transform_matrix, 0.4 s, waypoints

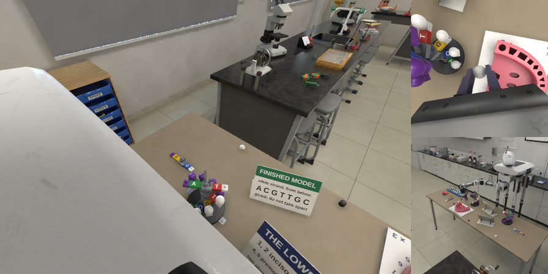R 614 -370 133, -17 36 -92, 91 42 0, 28. Base. Head 44 43. Camera 230 57 663, 53 51 -68, 69 -72 0
matrix: -0.383 0.908 -0.171 0.614 0.832 0.419 0.363 -0.370 0.402 -0.003 -0.916 0.133; gripper: 0.028
base: 0.000 0.000 0.000
head: 0.765 0.750

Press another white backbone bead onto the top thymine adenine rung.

matrix: -0.384 0.907 -0.171 0.608 0.835 0.420 0.356 -0.216 0.395 -0.006 -0.919 0.152; gripper: 0.025
